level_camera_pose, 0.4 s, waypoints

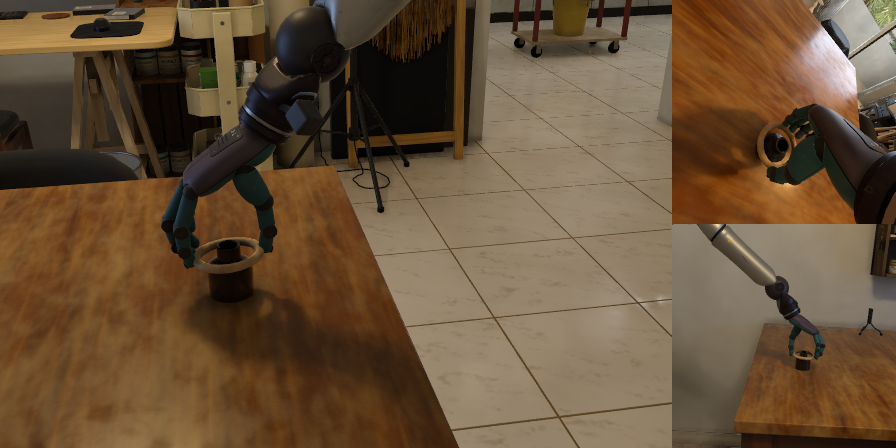R -126 373 738, 4 100 5, -98 5 -20, 68, tips 15 6 124, 21 89 126, 4 89 126, -12 84 121, -28 85 109. Camera 1227, -1 42 91, 100 2 0
R469593435504600505402505480068t500500500i500500500m500500500r500500500l500500500

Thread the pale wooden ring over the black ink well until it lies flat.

R469589435498600506402499480053t500504501i500498500m500499500r500501500
